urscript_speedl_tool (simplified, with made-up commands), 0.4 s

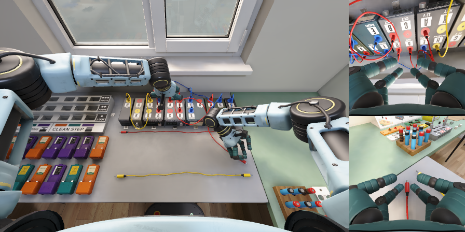R 313 574 215, 66 50 -56, -64 0 -77, 32, tips 19 -24 109, 19 24 109, -19 15 131, -19 -15 131. L -27 439 448, 9 88 47, -98 1 17, 32, tips 19 24 109, 19 -24 109, -19 -16 131, -19 16 131. Base. Head 0 53. Camera 636, 0 80 60, 100 0 0

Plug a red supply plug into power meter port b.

right: speedl(in_tool([-0.029, 0.001, 0.034, 0.01, -0.01, 0.01]), a=5)
right: rq_move(183)
right: set_thumb([0.000, 0.000, 0.000])
right: set_index([0.000, 0.000, 0.000])
right: set_middle([0.000, 0.000, 0.000])
right: set_ring([0.000, 0.000, 0.000])
left: speedl(in_tool([0.000, 0.000, 0.000, 0.00, 0.00, 0.00]), a=5)
left: rq_move(182)
left: set_thumb([0.000, 0.000, 0.000])
left: set_index([0.000, 0.000, 0.000])
left: set_middle([0.000, 0.000, 0.000])
left: set_ring([0.000, 0.000, 0.000])
set_base([0.000, 0.000, 0.000])
set_head([0.00, 0.00])
